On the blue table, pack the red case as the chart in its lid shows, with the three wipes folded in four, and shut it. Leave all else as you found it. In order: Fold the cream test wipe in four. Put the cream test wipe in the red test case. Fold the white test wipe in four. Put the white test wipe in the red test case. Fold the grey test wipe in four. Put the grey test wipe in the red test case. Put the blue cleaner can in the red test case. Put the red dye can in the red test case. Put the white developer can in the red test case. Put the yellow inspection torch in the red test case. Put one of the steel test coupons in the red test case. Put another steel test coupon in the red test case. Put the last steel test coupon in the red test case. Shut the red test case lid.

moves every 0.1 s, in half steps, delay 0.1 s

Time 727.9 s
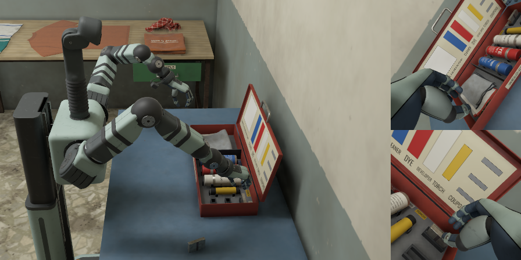C531 R547753580509596525598487515018t513524604i518554605m503554605r489555602e469664545 L493727677508600499401509509023t513479604i518443605m503443605r489443603e413691718

R490494487498508501500t500498500i500502500m500502500r500502500
R483488477497516503500t500495500i500506500m500506500r500506500
R478486473497520503500t500491500i500509500m500509500r500509500
R477488469497522503500m500508500r500508500
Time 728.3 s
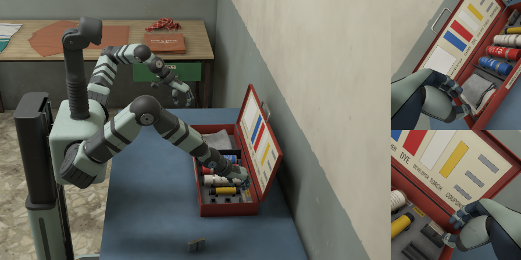C531 R545752578509597523599489510021t513522604i518556605m503556605r489557602e467662546 L493727677508600499401508509023t513479604i518443605m503443605r489443603e413691719

R475490465497524503500
R473492462497526503500
R473492460496528506500
R470494459496528506500
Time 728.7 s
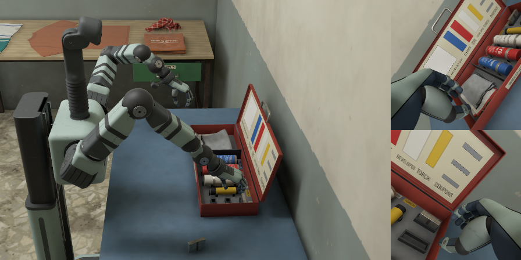C531 R540750570510598520599491491036t512515604i518564605m503564605r489564602e462657547 L493727677508600499401508509023t513479604i518443605m503443605r489443603e413691718

R469496457496530506500
R467496453494530507500
R465498452494532507500
R465500452496532506500
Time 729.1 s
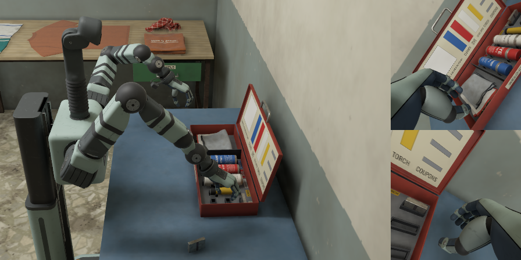C531 R534749561509599514595495469036t512515604i518564605m503564605r489565602e457654549 L493727677508600499401508509023t513479604i518443605m503443605r489443603e413691718

R467502452496532506500
R466504450494532507500
R465510452494532507500
R465516452494532507500
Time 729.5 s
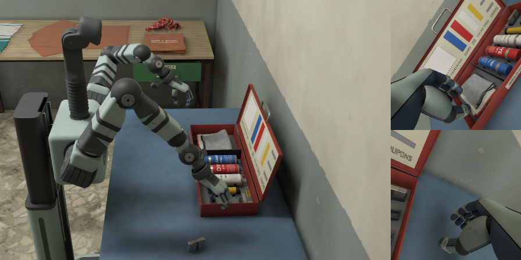C531 R526750550508599509585498447036t512515604i518564605m503564605r489565602e453652552 L493727677508600499401508509023t513479604i518443605m503443605r489443603e413691718

R467520453496530506500
R468522455496528506500
R468524455496528506500
R469526457495526504500
